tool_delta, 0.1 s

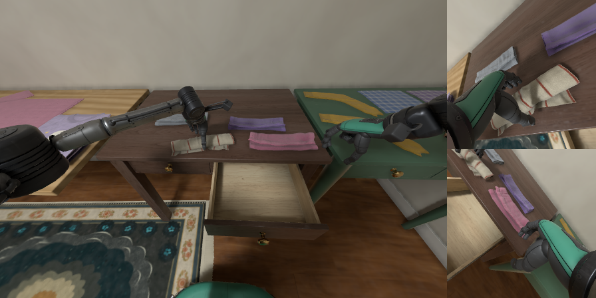R 331 334 309, -1 100 2, -36 -2 93, 56, tips 15 11 124, 24 82 125, 6 82 125, -10 40 66, -21 39 59. L -94 396 456, 0 100 -9, 16 -9 -98, 87, tips 15 4 124, 21 -98 125, 4 -98 125, -12 -99 122, -27 -98 106. Base. Head 3 32. Camera 1199, -2 71 70, 100 3 0

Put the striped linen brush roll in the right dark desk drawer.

R499500497501497499501t500500500i500500500m500500500r500500500l500500500 L501499510500500500501t500500500i500500500m500500500r500500500l500499499 B500500500
